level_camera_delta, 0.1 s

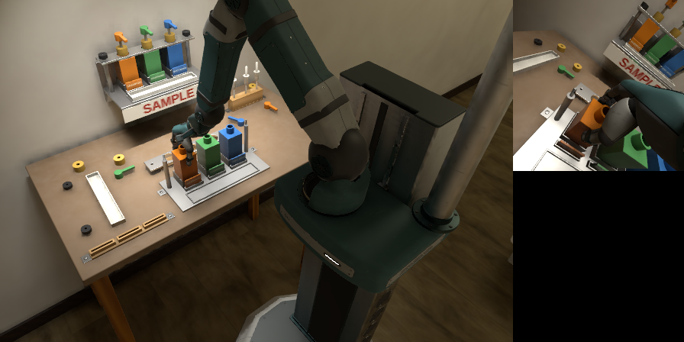R -209 776 915, -9 99 -8, -60 1 80, 48, tips 15 12 124, 20 75 125, 4 76 125. Base. Camera 1720, 1 67 74, 100 -2 0

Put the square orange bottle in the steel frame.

R501497501500500500504t500497500i500503500m500503500 B500500500
